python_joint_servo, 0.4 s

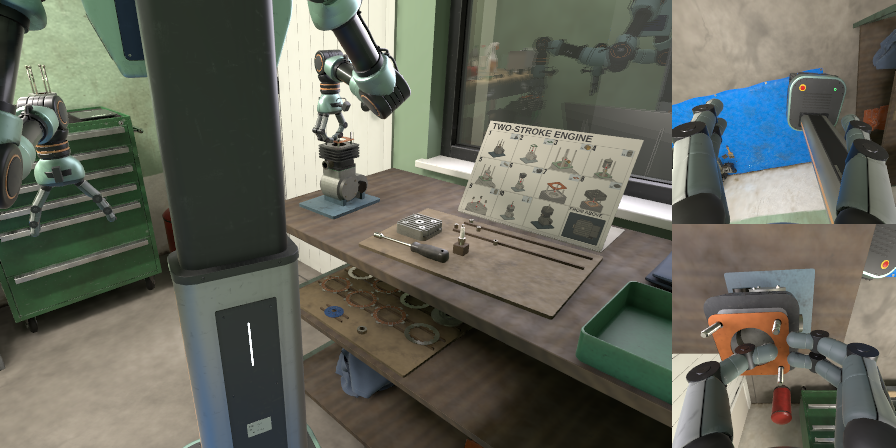R joints 10 40 96 40 -103 -105, 476 -459 219, 1 0 -100, -33 94 0, 9, tips 0 -15 129, 12 11 131, -12 11 131. L joints -29 17 132 16 -101 102, 276 257 166, -1 0 -100, 0 -100 0, 126, tips 0 75 145, 12 -74 147, -12 -74 147. Torso joints 873. Base. Camera -801 109 540, 84 -38 -40, -42 -91 -2
right.servo_j([0.173, 0.694, 1.681, 0.692, -1.800, -1.840])
right.gripper.move(0.009)
right.move_thumb(0.000, -0.015, 0.129)
right.move_index(0.012, 0.011, 0.131)
right.move_middle(-0.012, 0.011, 0.131)
left.servo_j([-0.500, 0.301, 2.304, 0.288, -1.763, 1.779])
left.gripper.move(0.126)
left.move_thumb(0.000, 0.075, 0.145)
left.move_index(0.012, -0.074, 0.147)
left.move_middle(-0.012, -0.074, 0.147)
torso.move(0.873)
base.move(0.000, 0.000, 0.000)

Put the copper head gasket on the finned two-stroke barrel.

right.servo_j([0.167, 0.680, 1.663, 0.675, -1.779, -1.852])
right.gripper.move(0.000)
right.move_thumb(0.000, -0.011, 0.127)
right.move_index(0.012, 0.008, 0.129)
right.move_middle(-0.012, 0.009, 0.130)
left.servo_j([-0.501, 0.302, 2.305, 0.289, -1.762, 1.780])
